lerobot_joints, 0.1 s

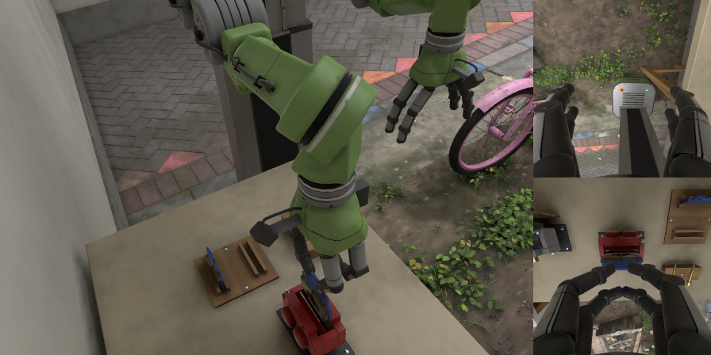R joints 1 40 39 24 134 129 -52, 668 -211 148, 0 0 -100, -100 -7 0, 14, tips 18 -15 145, 18 15 145, -18 5 142, -18 -5 142. L joints -11 -33 91 55 120 148 -140, 441 130 127, 0 0 -100, 0 -100 0, 126, tips 18 74 147, 18 -74 147, -18 -74 147, -18 74 147. Torso joints 769. Base. Camera 953 -360 613, -71 21 -67, 38 92 -11
{"right_j1.pos": 1.3, "right_j2.pos": 40.0, "right_j3.pos": 38.9, "right_j4.pos": 23.7, "right_j5.pos": 133.6, "right_j6.pos": 128.9, "right_j7.pos": -51.8, "right_grip.pos": 11, "right_thumb_x.pos": 18.4, "right_thumb_y.pos": -15.2, "right_thumb_z.pos": 145.4, "right_index_x.pos": 18.4, "right_index_y.pos": 14.7, "right_index_z.pos": 145.3, "right_middle_x.pos": -18.4, "right_middle_y.pos": 5.3, "right_middle_z.pos": 141.8, "right_ring_x.pos": -18.4, "right_ring_y.pos": -5.3, "right_ring_z.pos": 141.8, "left_j1.pos": -10.6, "left_j2.pos": -33.5, "left_j3.pos": 91.0, "left_j4.pos": 55.1, "left_j5.pos": 119.8, "left_j6.pos": 148.0, "left_j7.pos": -139.5, "left_grip.pos": 100, "left_thumb_x.pos": 18.4, "left_thumb_y.pos": 74.0, "left_thumb_z.pos": 146.6, "left_index_x.pos": 18.4, "left_index_y.pos": -74.1, "left_index_z.pos": 146.5, "left_middle_x.pos": -18.4, "left_middle_y.pos": -74.1, "left_middle_z.pos": 146.5, "left_ring_x.pos": -18.4, "left_ring_y.pos": 74.1, "left_ring_z.pos": 146.5, "t1.pos": 768.6, "forward.pos": 0.0, "left.pos": 0.0, "turn_left.pos": 0.0}

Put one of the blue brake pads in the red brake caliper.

{"right_j1.pos": 1.2, "right_j2.pos": 40.0, "right_j3.pos": 38.1, "right_j4.pos": 24.1, "right_j5.pos": 134.1, "right_j6.pos": 128.1, "right_j7.pos": -51.2, "right_grip.pos": 0, "right_thumb_x.pos": 18.4, "right_thumb_y.pos": 2.9, "right_thumb_z.pos": 136.8, "right_index_x.pos": 18.4, "right_index_y.pos": -11.9, "right_index_z.pos": 132.3, "right_middle_x.pos": -18.4, "right_middle_y.pos": -10.7, "right_middle_z.pos": 133.1, "right_ring_x.pos": -18.4, "right_ring_y.pos": 10.6, "right_ring_z.pos": 133.1, "left_j1.pos": -10.6, "left_j2.pos": -33.5, "left_j3.pos": 91.0, "left_j4.pos": 55.2, "left_j5.pos": 119.8, "left_j6.pos": 148.0, "left_j7.pos": -139.5, "left_grip.pos": 100, "left_thumb_x.pos": 18.4, "left_thumb_y.pos": 74.0, "left_thumb_z.pos": 146.6, "left_index_x.pos": 18.4, "left_index_y.pos": -74.1, "left_index_z.pos": 146.5, "left_middle_x.pos": -18.4, "left_middle_y.pos": -74.1, "left_middle_z.pos": 146.5, "left_ring_x.pos": -18.4, "left_ring_y.pos": 74.1, "left_ring_z.pos": 146.5, "t1.pos": 768.7, "forward.pos": 0.1, "left.pos": 0.0, "turn_left.pos": 0.0}
